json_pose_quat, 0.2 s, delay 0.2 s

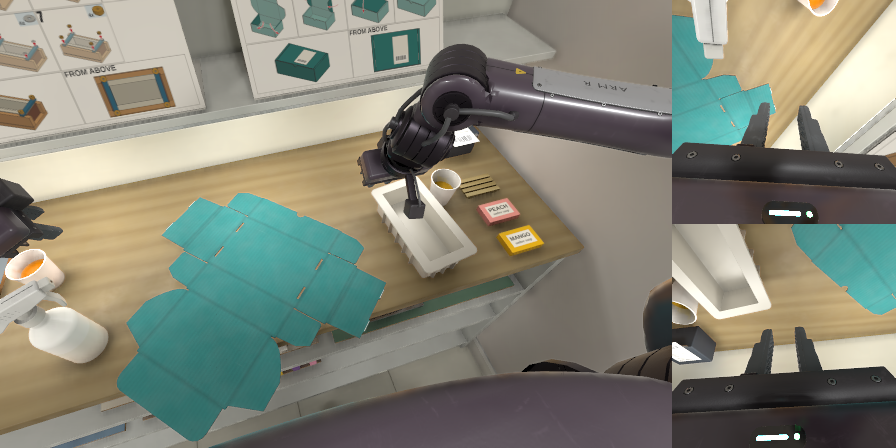R 529 -222 199, 49 1 -87, 1 100 1, 24. L 534 331 256, 49 0 -87, 75 50 43, 32. Base. Head -16 54. Camera 127 -18 660, 56 -16 -81, -28 -96 0
{"right": {"position": [0.529, -0.222, 0.199], "rotation": [0.251, 0.006, 0.968, 0.004], "gripper": 0.024}, "left": {"position": [0.534, 0.331, 0.256], "rotation": [0.221, 0.481, 0.839, 0.128], "gripper": 0.032}, "base": [0.000, 0.000, 0.000], "head": [-0.280, 0.939]}

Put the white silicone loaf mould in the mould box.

{"right": {"position": [0.480, -0.261, 0.152], "rotation": [0.169, -0.048, 0.984, 0.008], "gripper": 0.040}, "left": {"position": [0.534, 0.330, 0.257]}}
